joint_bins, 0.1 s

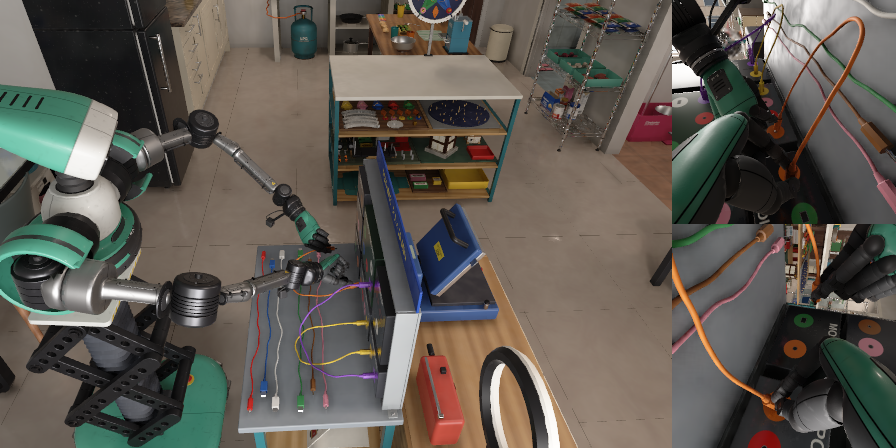R joints 89 9 -117 64 8 -15 32, 675 70 848, 80 -7 -60, 10 100 1, 0, tips 11 42 123, 18 46 124, 6 45 62, -10 43 56, -22 41 51. L joints 95 56 -118 90 -10 8 31, 618 206 866, 77 1 -64, -1 100 -1, 2, tips 15 -34 124, 16 -58 126, 7 -45 63, -10 -43 56, -22 -42 51. Torso joints 263. Base. Camera 568 -888 1840, 5 78 -62, 100 -5 2

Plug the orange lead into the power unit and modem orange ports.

128 128 128 129 128 128 128 0 128 125 130 127 133 131 128 128 129 128 128 128 128 128 128 128 128 128 128 128 128 128 0 128 128 128 128 128 128 128 128 128 128 128 128 128 128 128 128 128 128 128
